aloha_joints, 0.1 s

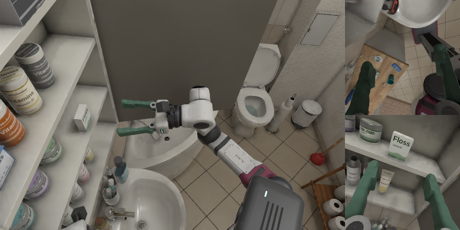R joints 84 17 96 -131 83 7, 498 53 1555, 66 75 -10, 75 -65 9, 76. L joints 16 147 100 -32 97 -170, 271 287 1433, 0 0 -100, 0 -100 0, 100. Torso joints 912. Camera 141 218 2070, 43 -42 -80, -65 -76 5
[0.281, 2.561, 1.743, -0.553, 1.692, -2.964, 1.00, 1.469, 0.304, 1.683, -2.290, 1.456, 0.114, 0.76, 0.912]

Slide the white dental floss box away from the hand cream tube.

[0.280, 2.563, 1.744, -0.549, 1.692, -2.964, 1.00, 1.523, 0.248, 1.625, -2.414, 1.439, 0.207, 0.76, 0.912]
